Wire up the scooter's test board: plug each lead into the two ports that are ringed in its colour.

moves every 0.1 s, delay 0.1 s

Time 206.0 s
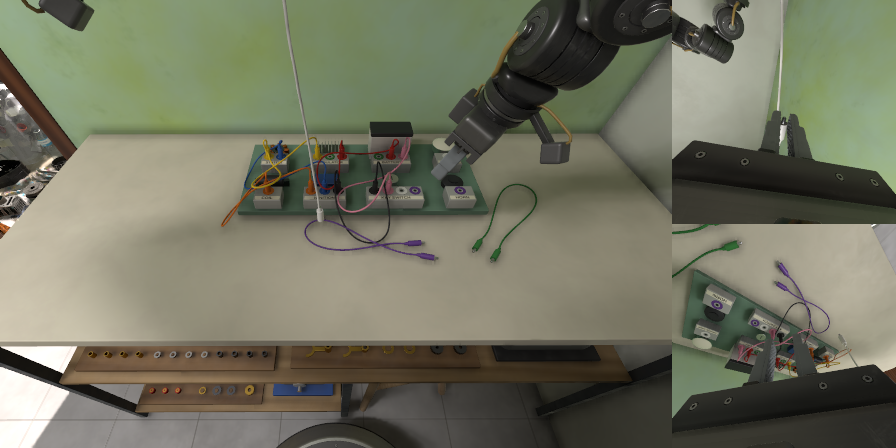C551 R543585350474594523435501424025e616518308 L477502346587500549451500587011e361521289

hold
L500500500
hold
hold
hold
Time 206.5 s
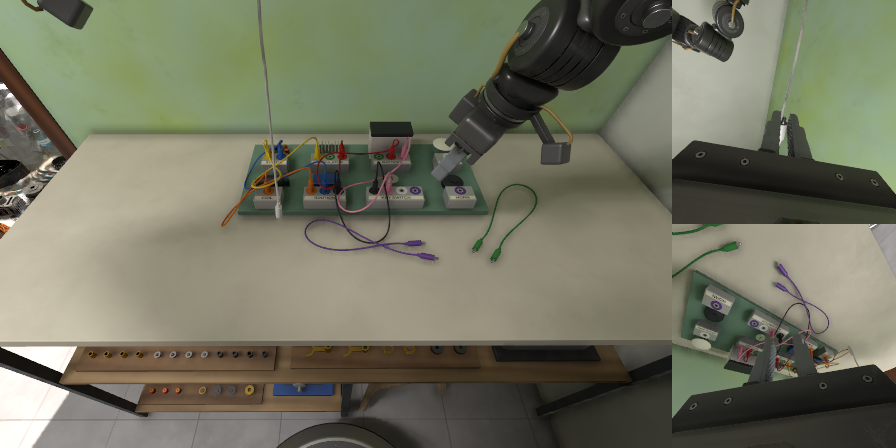C551 R543586349474594523435500424025e616518308 L477501346587500549451500587011e361521289

hold
hold
hold
hold
L499500499
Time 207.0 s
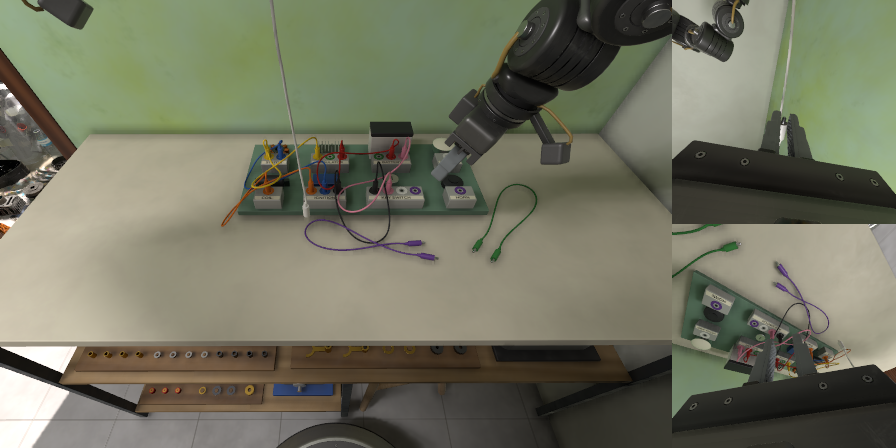C551 R543586349474594522435500424025e616518308 L477502346587500549451500587011e361521289

L497500499500501500500
L495500498500502500500
R500500500 L494501498500503500500
L494501497500503500500
L495503497500503500500
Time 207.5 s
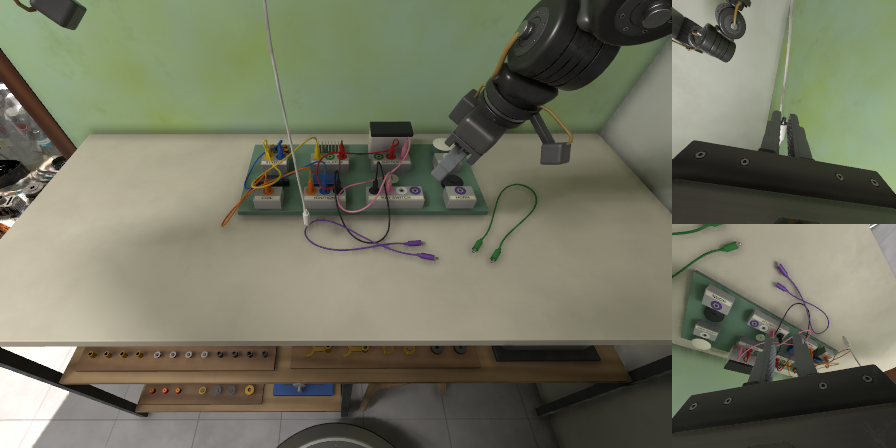C551 R543586349474594522435500424025e616518308 L476502346588500547453500588011e360522288

L495504497500503500500
L495506497500503500500
L494508497500504500500
L495510497500504500500
L495513497500504500500
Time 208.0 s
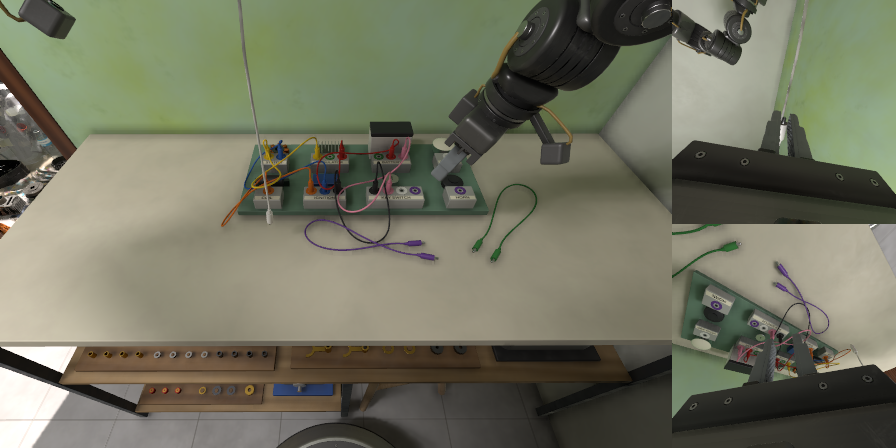C551 R543586350474594522435500424025e616518308 L473504345590500543457500590011e358526287

L495516498500504500500e494509495
L495520498500505500500
L496529498500505500500
L500538500500505500500
L509551505500505500500
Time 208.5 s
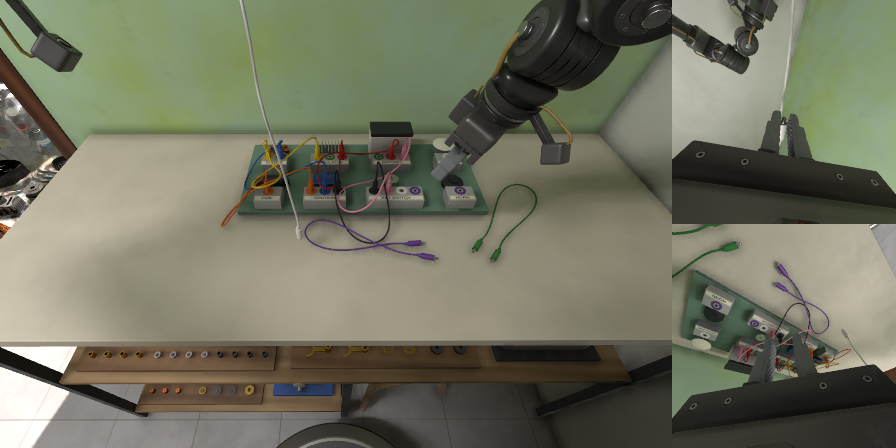C551 R543586350474594523435500424025e616518308 L471512343593500536464500593011e355531285

R500499500500500500512 L520561510500505500500
R500496501 L532564516500505500500e516523532
R500491502 L540561520500504500500e525522540
R498482506500498500500 L546556523500504500500
R496474510500495500500 L549552524500503500500
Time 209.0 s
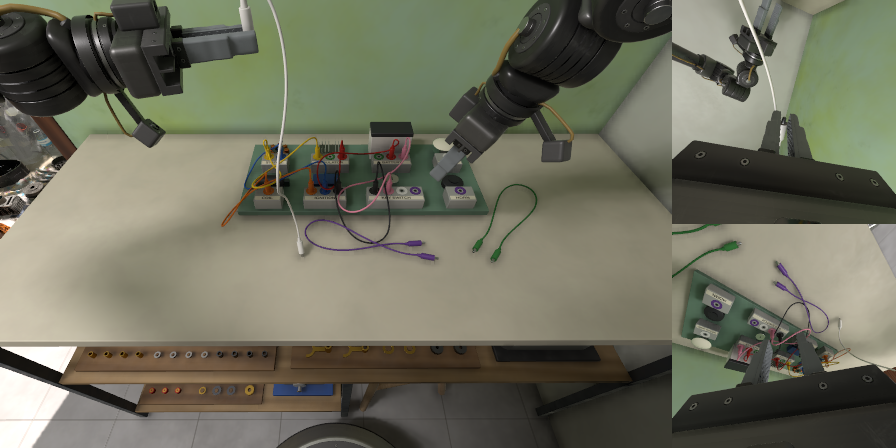C551 R543584350474594522435500424037e616517308 L481538348596500528472500596011e360542296

R493469515500493500500 L551549526500503500500
R490470517500491500500e483477499 L554546527500503500500
R489473520500491500500e479474499 L555542528500503500500
R487475521500491500500e476477501 L556539527500503500500
R486480521500492500500e475486505 L552535525
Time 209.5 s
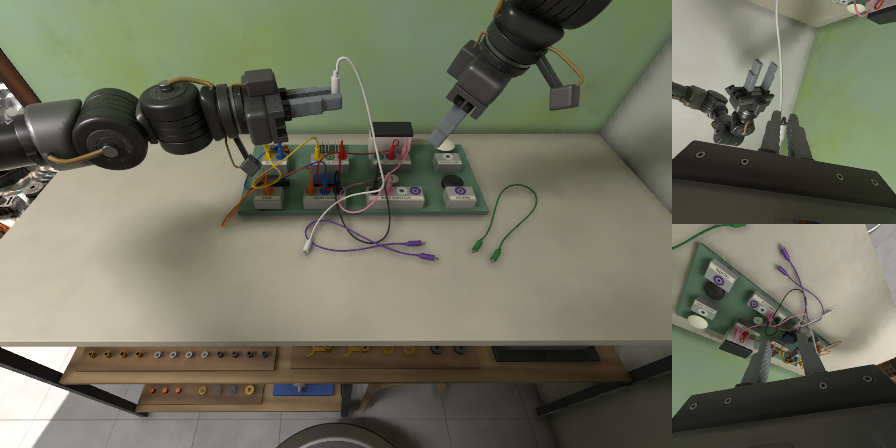C551 R540572356472594519444500417037e610509307 L505561360597500523477500597011e380556316

R484486519500493500500e476492507 L547529523500502500500
R486494514500495500500 L534520518
R489499509 L523512512
L510505506
L504501502
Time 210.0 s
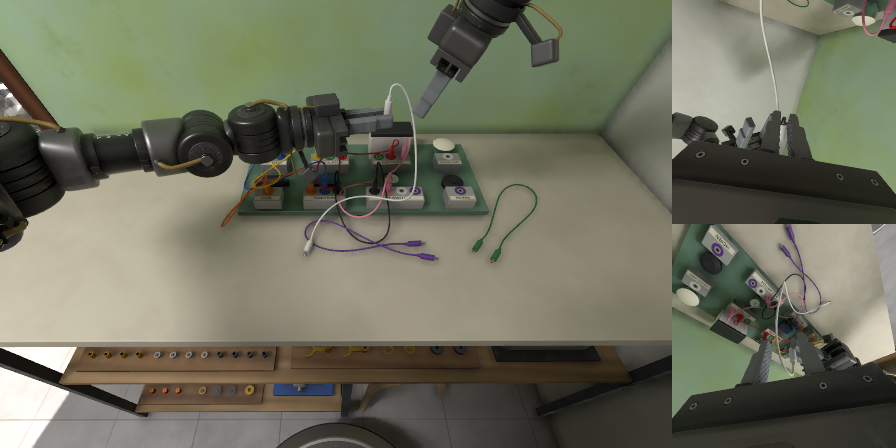C551 R534566364470594516452500412037e600504310 L524574369598500520480500598011e400564326

hold
hold
hold
hold
R498501505500492500492
R495502510500482499500
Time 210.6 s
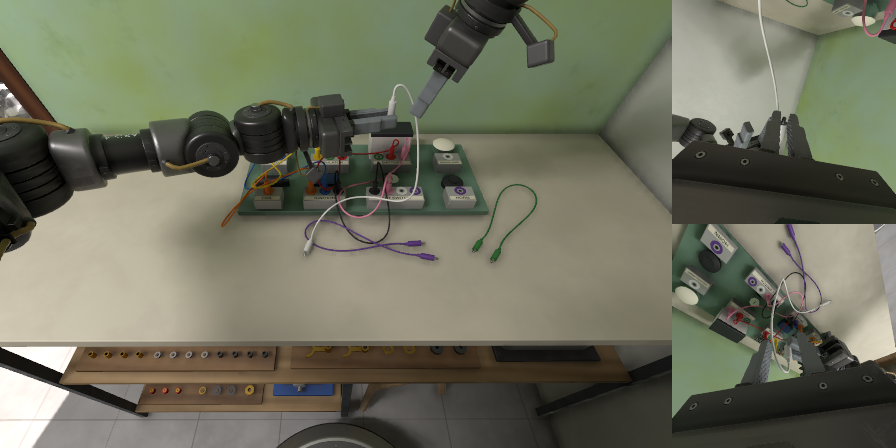C551 R533566365470594516452500412037e600505310 L525574370598500520480500598011e402565327

R492504514500469499500
R489504513500460500500
R485505509500457501500
R483506505501461502500
R483507501501475502500
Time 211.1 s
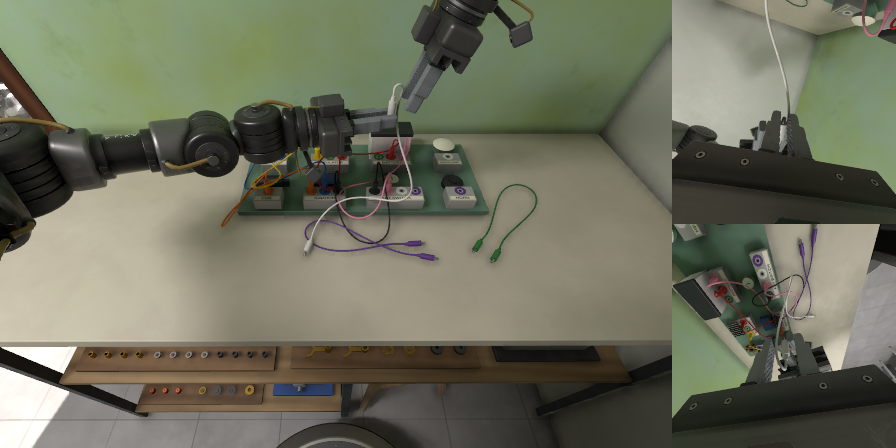C551 R529568370466594498504499400029e588504315 L525574370598500520480500598011e401565327

R486506499501489501495
R491504498
hold
hold
R499501499500500500476
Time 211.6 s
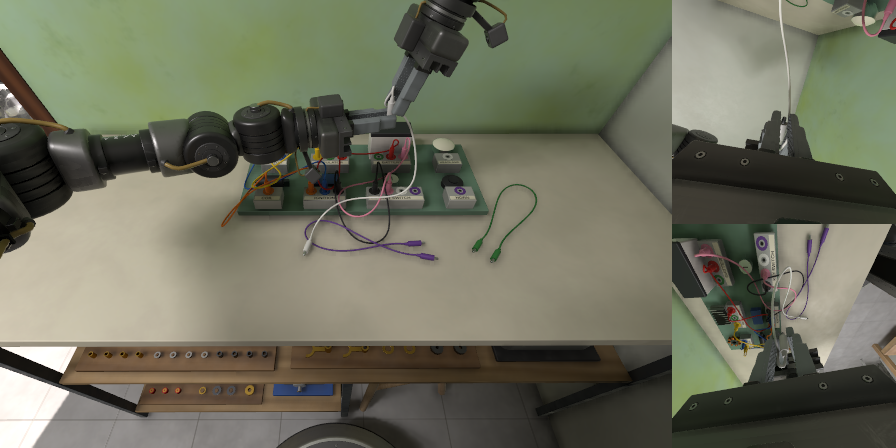C551 R524570370466594494519501402024e580505317 L525574370598500520480500598011e401565327

hold
hold
hold
hold
hold
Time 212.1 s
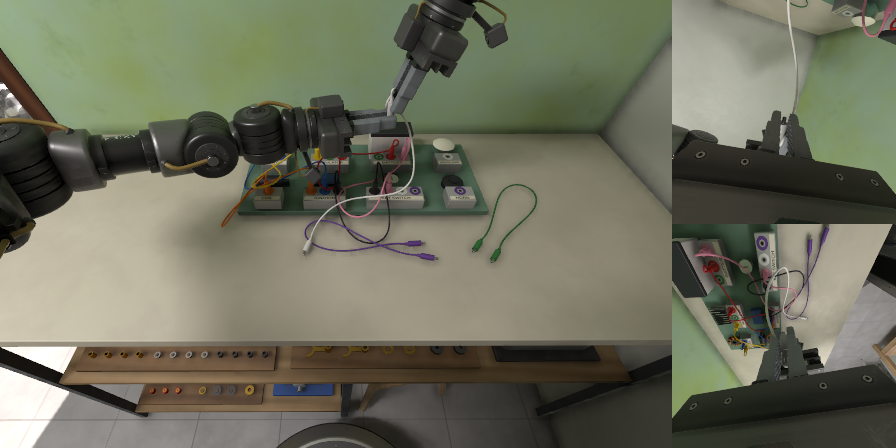C551 R524570370466594494519501402011e580505317 L525575370598500520480500598011e401565327

L501499501500500500513
hold
L501499500
hold
R502500500e502497498 L496499499499500500503
R506502501 L488500498
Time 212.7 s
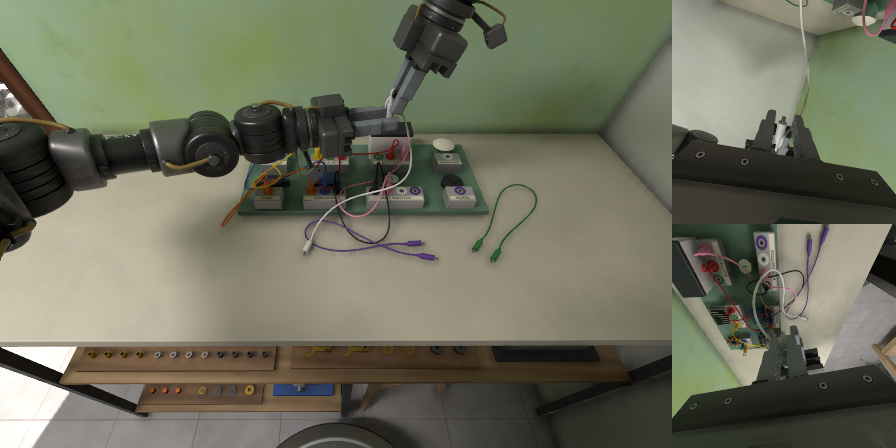C551 R524571370466594494520501402011e580505317 L525574370598500520480500598024e401565327

R512508504 L474500494501500501500
R517517507500499500500 L459502490503500503500e463490484
R518527509500498500500 L454505487510500510500
R516533509 L461510485520499520500
R514536509500498500500 L472514484529500528500
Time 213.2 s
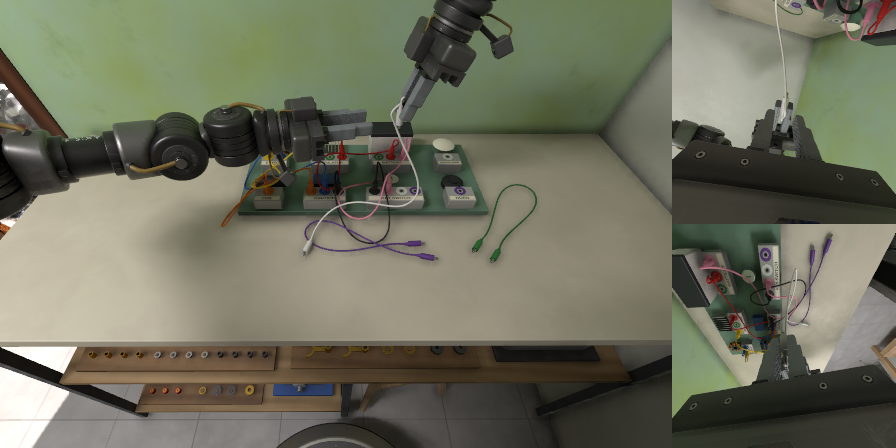C551 R529575372466594494520501402011e583508318 L515575368598502520480497598027e390561322

R513538509500498500500 L479518483533502533500
R511539509500498499500 L481520484533506535500e494452493
R509540508500498499500 L481521484531508535500e502451495
R506539507 L482521484529511535500e506452496
R506540506500498500500 L483523483528514535500e514454498
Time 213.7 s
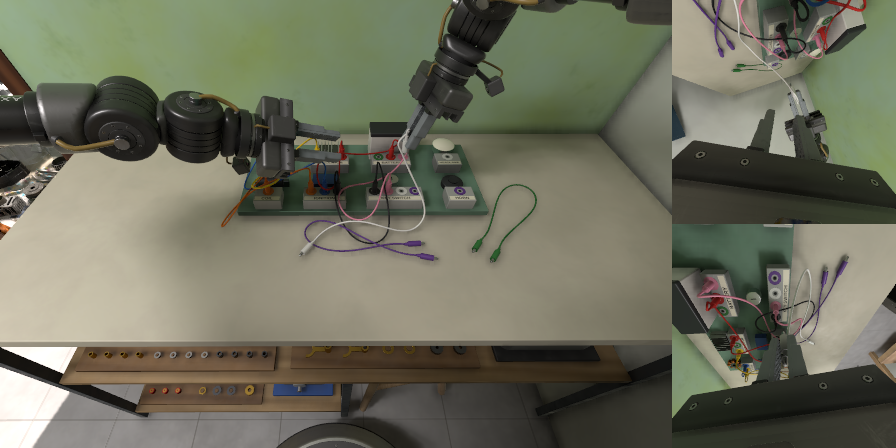C551 R535594376467594492524500403011e585518322 L501583360589538526500443582027e383541317

R505538505 L484523483526517536500
R504535504 L484524484524519536500
R502528502 L485524484522521536500
R501519501 L485525484520523536500
R500511500 L486525483517525536500e546462505
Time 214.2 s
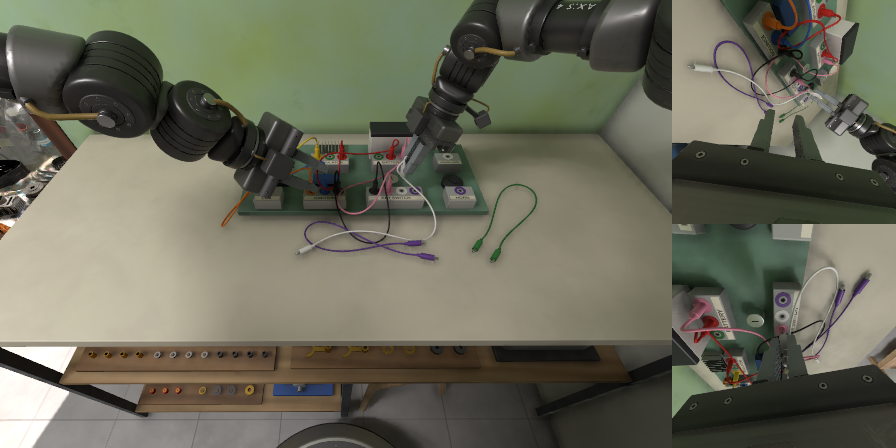C551 R537611378467594491526500403011e585528326 L493594353565570529556430545027e392522317

L487525484515527536500e551466505
L487527485512528536500e556471505
L487529485509530535500e560479505
L488529487506529533500
L490527490503527529500
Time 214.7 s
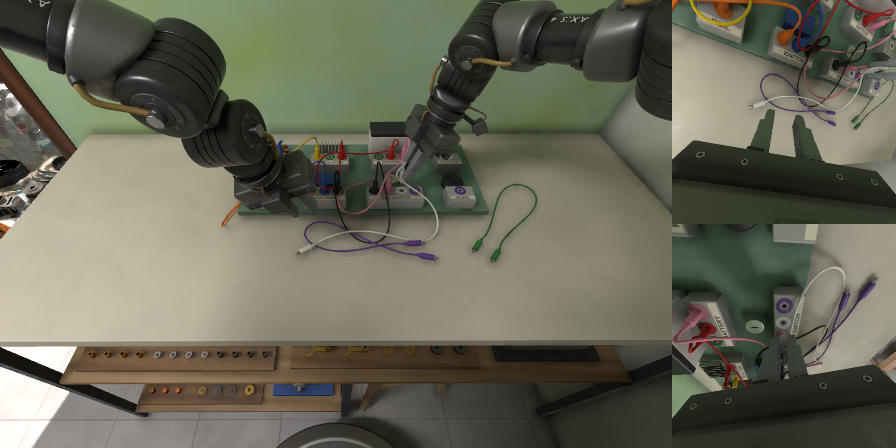C551 R537613378467594491525500403011e585530327 L487606345530591527595469497027e415507319

L493524493501520522500
L496520497500511513500
L498514498500505505500e509512507
L499507500500501501500
hold
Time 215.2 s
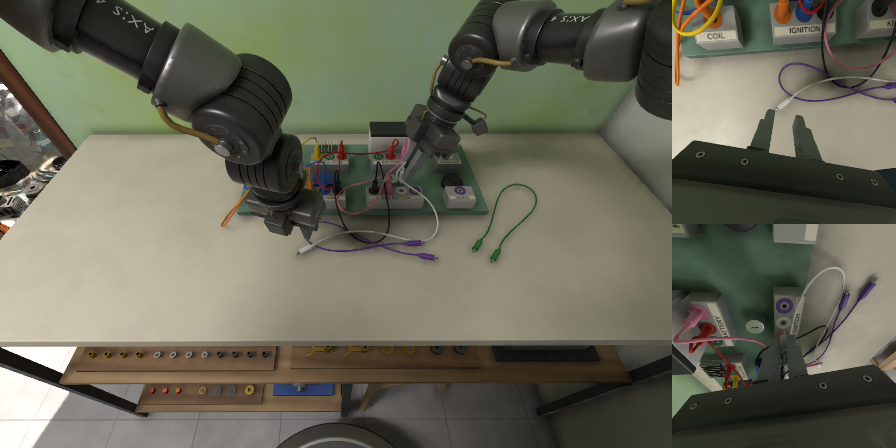C551 R537613378467594491526500403011e585530326 L483617343508597525595500468027e432508322

L500500500
hold
hold
R500500500
hold
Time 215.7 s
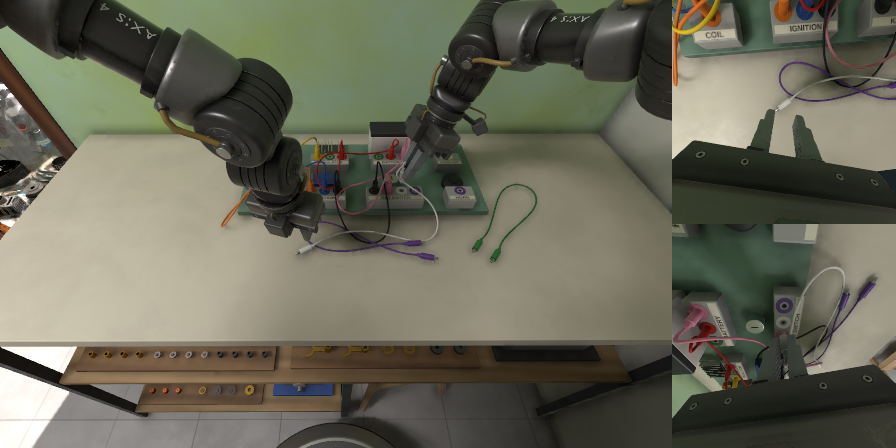C551 R537613378467594491526500403011e585530326 L483618343508597525595500468027e432509322

hold
R501505499 L497503499500508500500
R502511498 L494508499499517501500e478516507
R502513498 L492514500499529501500
R500511500 L493518501499538500500
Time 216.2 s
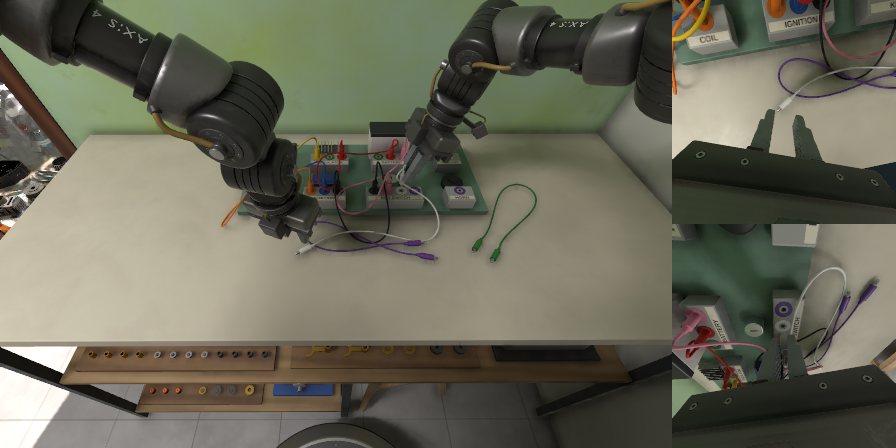C550 R537616378467594491525500403011e586531327 L482619342511597523590500456027e429511323

R500509501 L496522502500542499500e470529507
R501508500 L499524502501539499500e474534508
R501509499 L503527502501527499500
R502512500 L504527503
R503517500 L505522503
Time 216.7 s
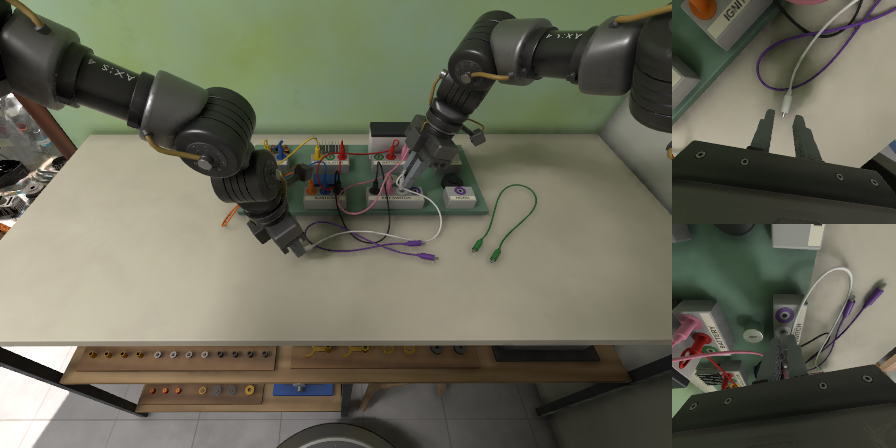C550 R538619378466594492526500403011e587534328 L482630344522597514553500415027e417525328

R504520501 L504515503500500500473
R503519501 L502508503
R501515501
R499513500
R498512500
